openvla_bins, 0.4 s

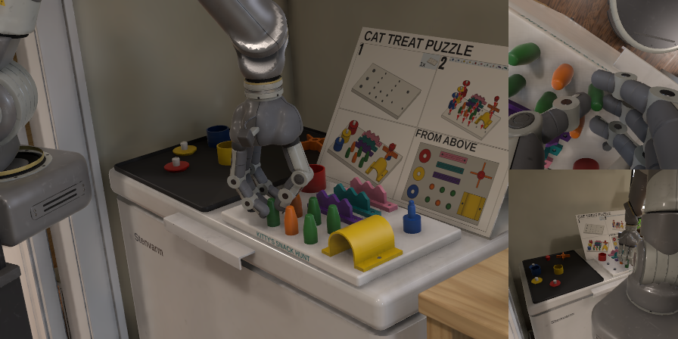R 32 49 1382, 9 93 35, -91 -6 41, 10, tips 0 -14 174, 30 7 174, 0 20 178, -30 7 174. Base. Camera 591, -9 -93 -35

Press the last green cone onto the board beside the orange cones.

128 133 129 128 128 128 0 128 127 129 128 130 129 128 132 130 128 129 129 128 128 128
